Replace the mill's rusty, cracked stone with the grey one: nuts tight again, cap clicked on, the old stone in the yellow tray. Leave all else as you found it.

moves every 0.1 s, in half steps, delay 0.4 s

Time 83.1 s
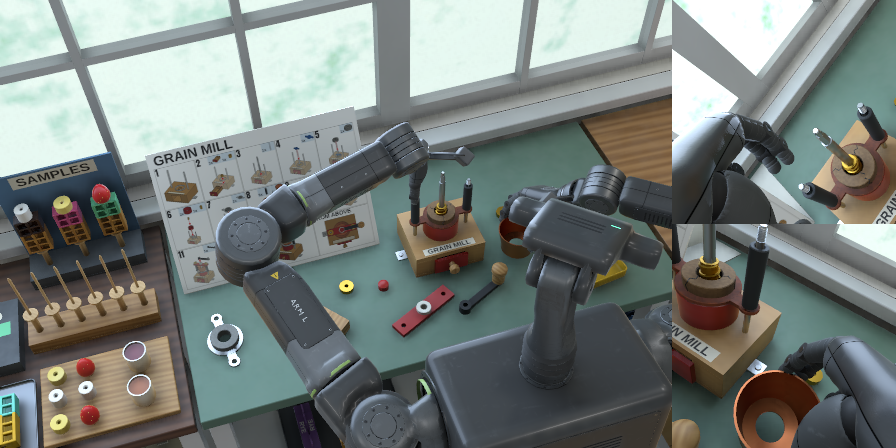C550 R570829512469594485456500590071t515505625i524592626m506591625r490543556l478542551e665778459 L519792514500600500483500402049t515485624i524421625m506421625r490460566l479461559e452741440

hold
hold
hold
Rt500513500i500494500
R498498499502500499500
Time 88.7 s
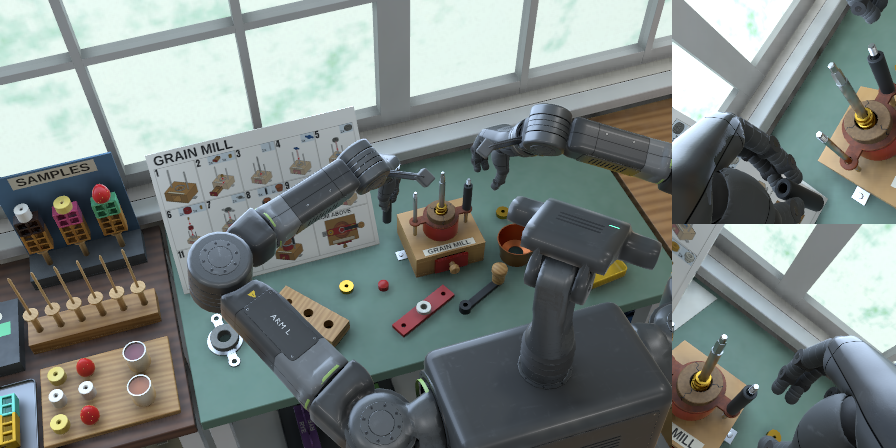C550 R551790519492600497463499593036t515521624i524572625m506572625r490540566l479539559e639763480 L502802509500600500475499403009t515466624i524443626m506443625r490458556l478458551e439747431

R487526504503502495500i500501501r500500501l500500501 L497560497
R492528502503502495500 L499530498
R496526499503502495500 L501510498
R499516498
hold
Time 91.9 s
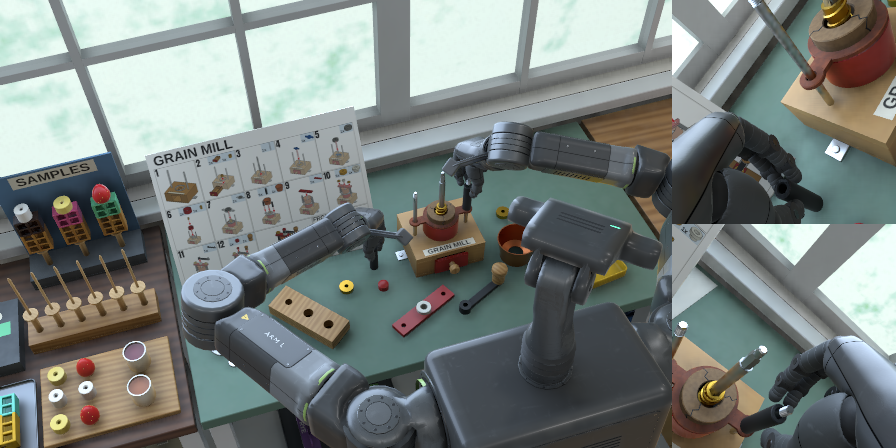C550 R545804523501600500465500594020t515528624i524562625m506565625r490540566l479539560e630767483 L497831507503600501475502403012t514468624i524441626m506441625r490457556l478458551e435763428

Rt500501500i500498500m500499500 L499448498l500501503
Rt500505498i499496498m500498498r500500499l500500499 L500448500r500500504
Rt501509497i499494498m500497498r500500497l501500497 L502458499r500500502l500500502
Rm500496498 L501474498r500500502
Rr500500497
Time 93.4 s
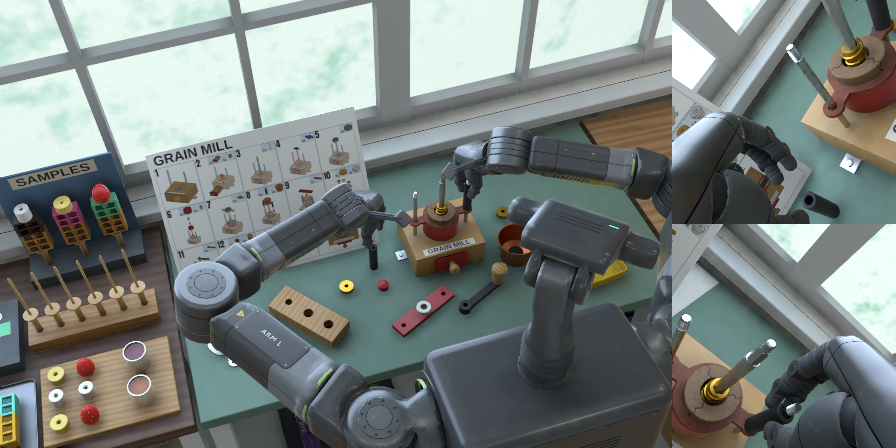C550 R545805523500600500465500594009t515533624i524557626m506559625r490540559l479539553e630767483 L497818507503600501475502403038t515484626i523419628m506442617r490459566l479460559e435757427

Lm501501494
Rr500501499l500501499
hold
R501490498 L494498495499496498500t500495501i500506501
R501476498 L480498487499488498500t500489501i500511501
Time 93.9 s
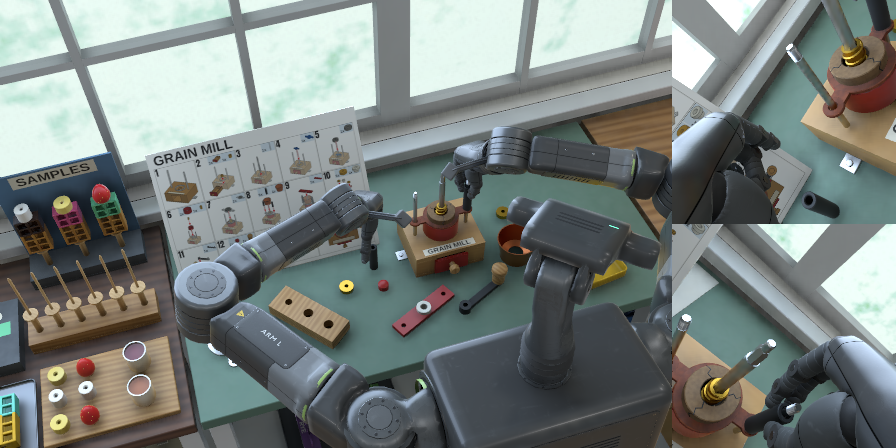C550 R545805523500600500465500594009t515533624i524557626m506559625r490541557l479540552e630767483 L497818507503600501475502403070t515512623i515396624m506457577r490459566l479460559e435757427

R499454498 L462498476499478496500t500492501i500511500e480498473
R499430496 L444498466500470494500t500494500i500506499e468498455
R501416496 L434500461500466494500t500495500e467502449
R499412498 L430502458500464494500t500492501i500503501e468506447
R502422499 L431504457498464494500t500497500i500499500
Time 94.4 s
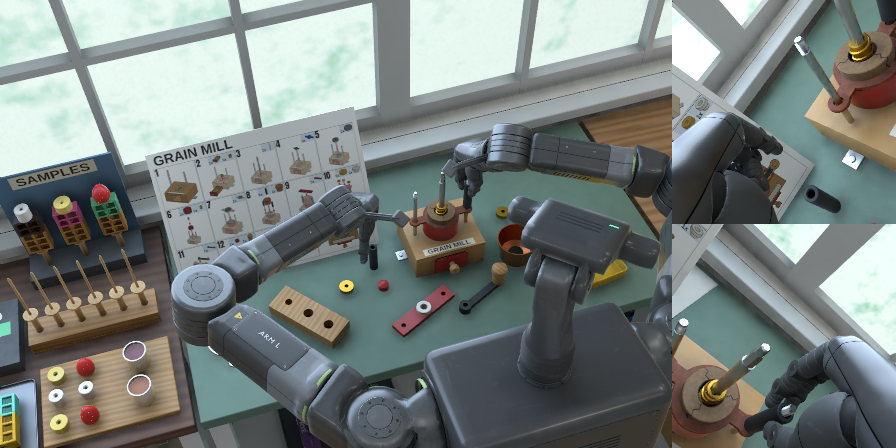C550 R545801523500600500465500594009t515533624i524557626m506559625r490542556l478541551e630765483 L493818505505600501482502402056t515503624i515407626m506457574r490459566l479460559e432757424

R509438504 L432502459500464492500i500499500
R524464510 L432502459500462492500
R543492519 L430504458500462494500
R560520526 L431504457500462494500
R573544535e558524479 L434506459502464493500e481504441
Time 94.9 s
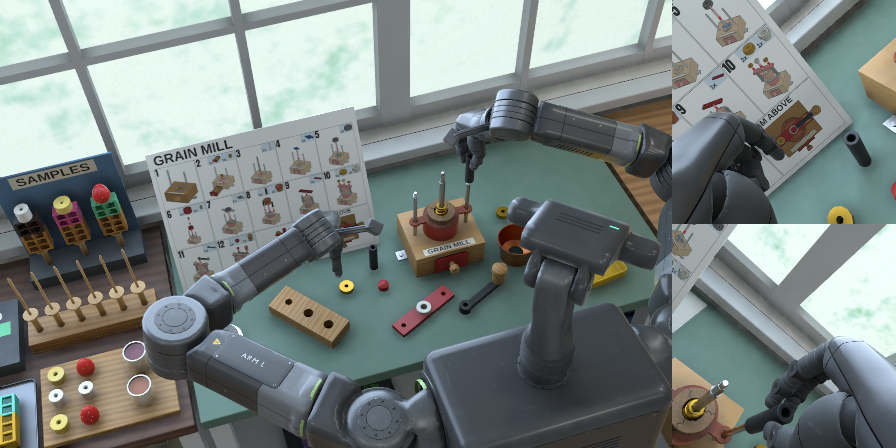C550 R545782523500600500465500594009t515533624i524557626m506559625r490542556l478541551e628756483 L476819495510599503513502401050t515497624i515409626m506457574r490459566l479460559e424758409

R578560540 L432506459502462493500
R578568538 L432506459503462495500
R575576537 L431508457503462495500
R572580533 L431510457503464495500
R568582532 L431512457505462494500
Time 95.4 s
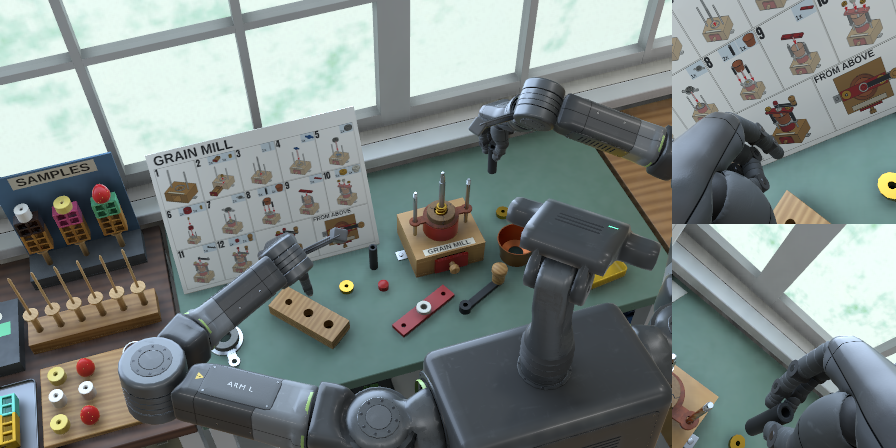C550 R559787530500600500465500594009t515533624i524557626m506559625r490542556l478541551e640760479 L458821485515598509545501411050t515498624i515408625m506457574r490459566l479460559e418760394

R565586531 L431514457505462494500
R558586527e531526477 L434516459505462494500
R548590523 L434520459505462496500
R534580515 L438524460505464496500
R519562507t502508498i498494498r500501499l500501500 L444530464505466496500
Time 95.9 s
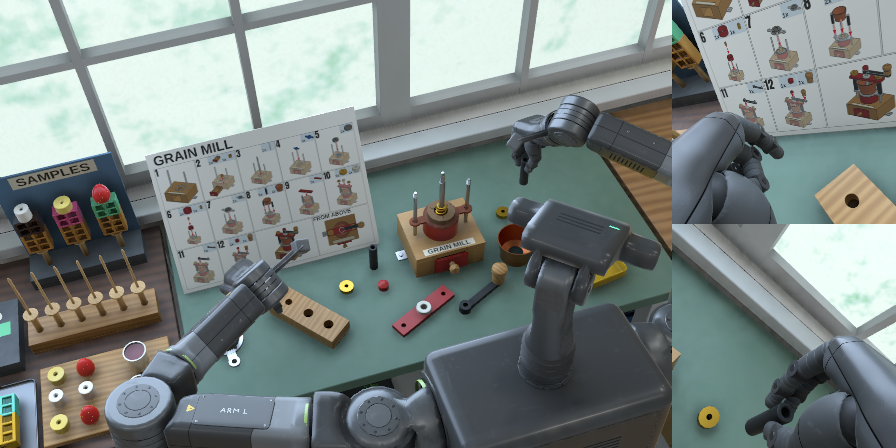C550 R577808539501600500465500594009t515533624i524557626m506559625r490542556l478541551e651769473 L441824475516597518572501431050t515498624i515408625m506457574r490459566l479460559e416763379

R507538502 L456534471503470497500
R502516499 L474532481504476499500
L489522491502486499500
L497510497
L500500500500498500500
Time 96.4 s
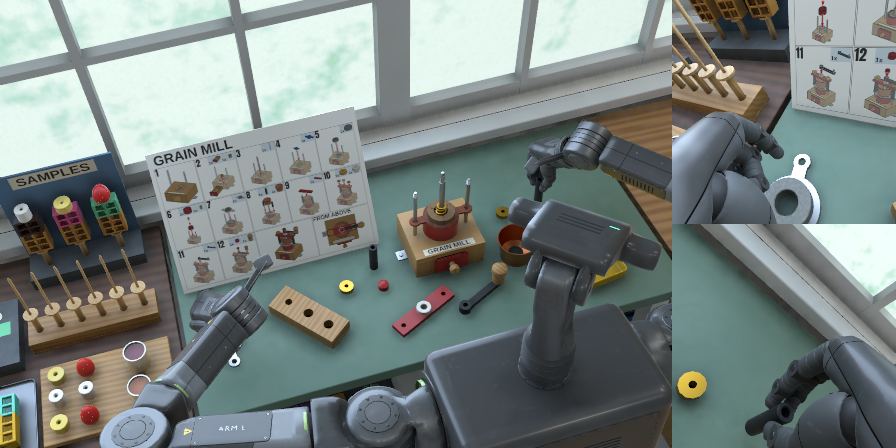C550 R585827543500600500465500594009t516533624i524557626m506558625r490543556l478542551e654775470 L425831467513596526590500456050t515498624i515408625m506457574r490459566l479460559e416765370

hold
hold
R500506500500500506500
R501514502498500509500
R502518501500500506500
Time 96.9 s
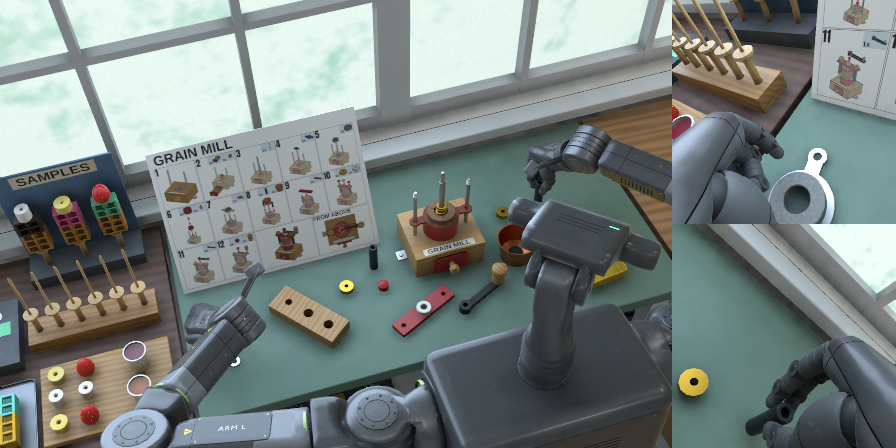C550 R585827543501600500465500594009t516533624i524557626m506558625r490543556l478542551e654776469 L423834466511595528593500463050t515498624i515408625m506457574r490459566l479460559e416765371

R502512501
R502508499501500502500
Rt500508498m500498499
hold
hold
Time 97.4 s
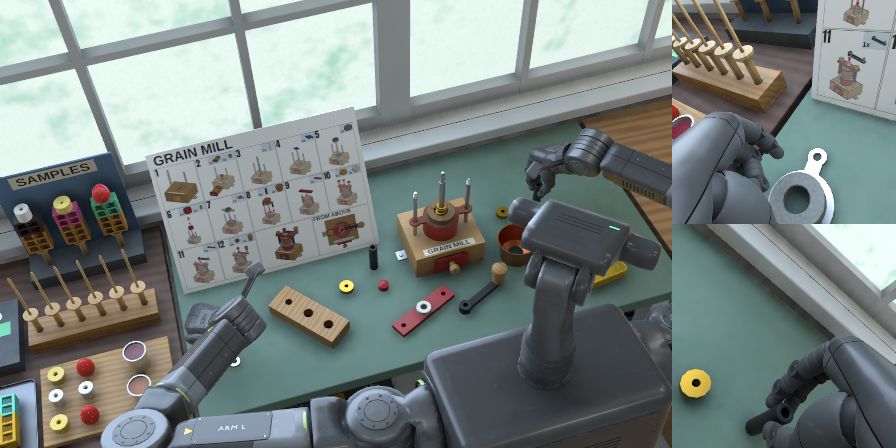C550 R585830543496600500465499594009t516533624i524557626m506558625r490543556l478542551e655777469 L424834466511595528593500463050t515498624i515408625m506457574r490459566l479460559e416765371

Rt501504499i500497499m500499499
R501500498500498500500t501500500i500501500m500499500
Rt501499500m500501500
Rt501498500i499502500m500502500
Rt500498500i500502500
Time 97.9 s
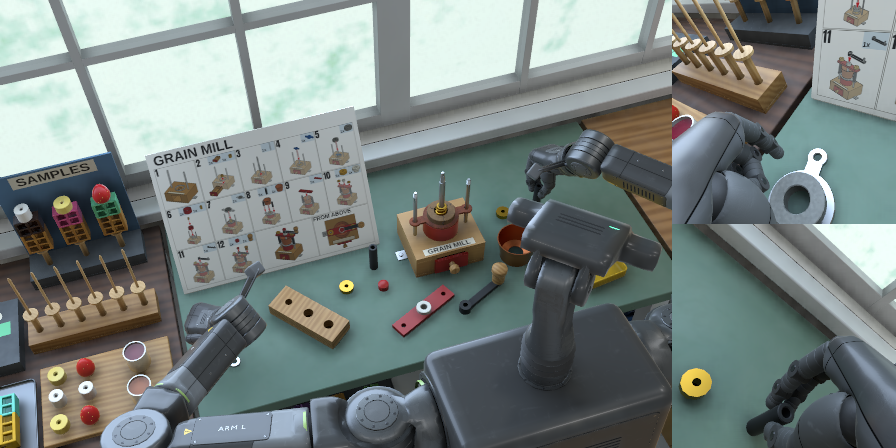C550 R584831543496600500465499594010t515533624i524557626m507559625r490543556l478542551e655777469 L423834466511595528593500463050t515498624i515408625m506457574r490459566l479460559e416765371

R500498500500502500500t500497500i500503500m500503500
R500486500t500492500i500511500m500508500r500498504l501498502
R500472500t500495500i500509500l500499502
R502456499r500498507l501498505
R501448498l500499503 L501498498
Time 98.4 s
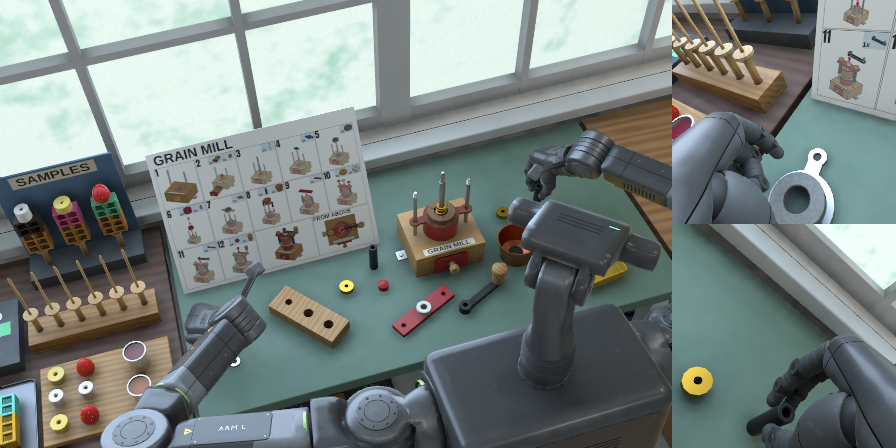C550 R585831543496600500465499594015t515530624i524560626m507561625r490543556l478542551e655777469 L423834466511595528593500463050t515498624i515408625m506457574r490459566l479460559e416765371

R499446498r500499504l501498504
R499458498l501499503
R502476499r500500502e501484502
R502488499r500500502l500500502
hold
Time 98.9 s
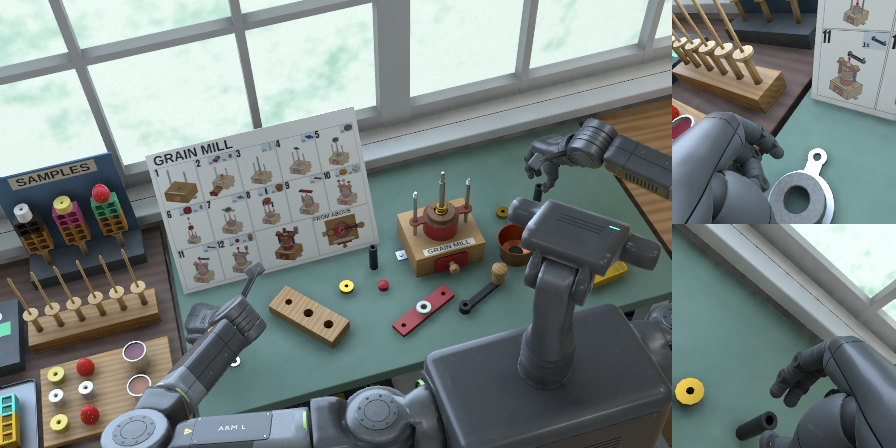C550 R584821543496600500465499594028t515525624i524569626m507568625r490540563l478539556e655774469 L424834466511595528593500463050t515498624i515408625m506457574r490459566l479460559e416765371

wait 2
Rt500499500i500502500
Rt500491502i499511502m499493496
Rt499478502i496524502m498479478
Rt500469499i493531498m499477462
Rt500472497i493525496m502485461
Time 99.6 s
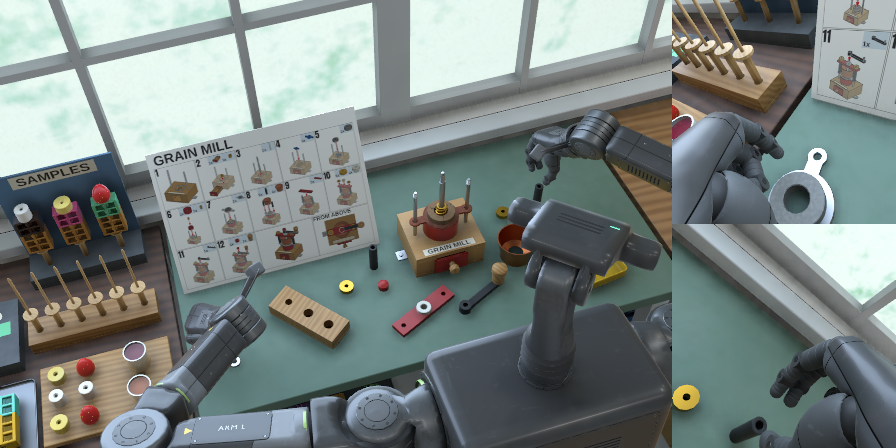C550 R584818543496600500465499594029t515525624i524569626m507568625r490540566l479539559e655772469 L424834466511595528593500463050t515498624i515408625m506457574r490459566l479460559e416765371

Ri495513496m501497475
Rt500492498m500499489
Rm500499494
Rm500499496
hold
